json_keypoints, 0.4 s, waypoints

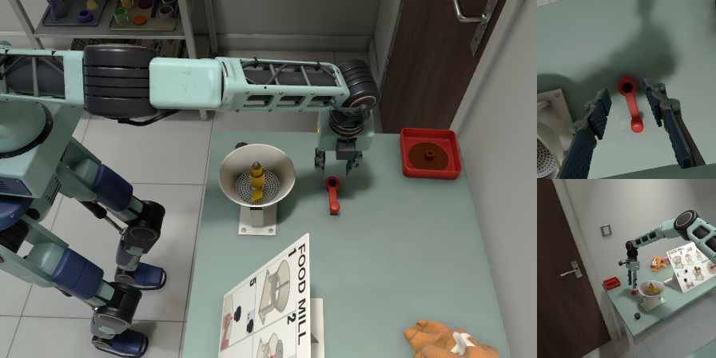R 659 79 85, -2 18 -98, 99 12 0, 49. Camera 614 -530 888, -9 57 -82, 99 14 -2
{"arm": {"points": [661.4, 57.3, 203.5, 625.0, 74.9, 85.4, 693.2, 83.3, 85.6]}}

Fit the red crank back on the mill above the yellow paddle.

{"arm": {"points": [661.3, 56.8, 147.8, 624.7, 74.3, 29.7, 693.0, 82.8, 29.9]}}
